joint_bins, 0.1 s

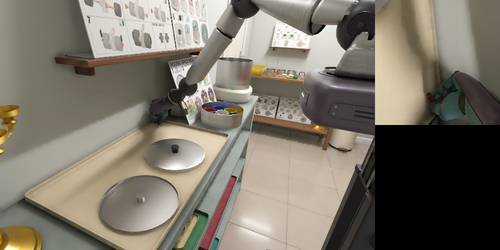R joints 28 78 17 75 -30 -15 -48, 699 -152 19, 33 -42 -85, 78 62 0, 0, tips 15 36 125, 16 58 126, 7 44 72, -10 40 63, -21 39 57. Torso joints 864. Base. Camera 199 620 400, 38 -84 -40, -90 -43 4

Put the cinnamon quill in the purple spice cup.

121 124 119 133 142 123 129 1 128 127 128 128 129 128 128 128 127 128 128 128 128 128 127 128 128 128 128
